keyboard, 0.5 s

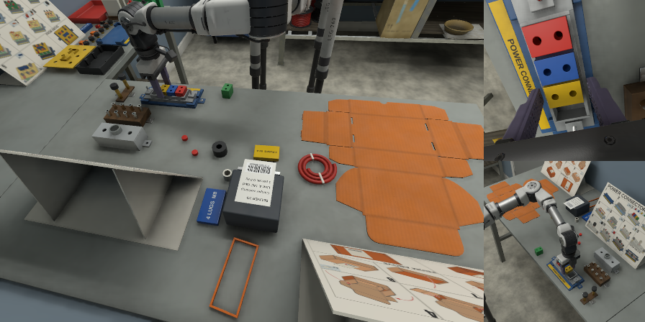R -305 479 674, 0 100 1, -20 0 -98, 54. Base. Camera 524, -6 81 59, 100 7 0

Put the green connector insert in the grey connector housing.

> d10 r46
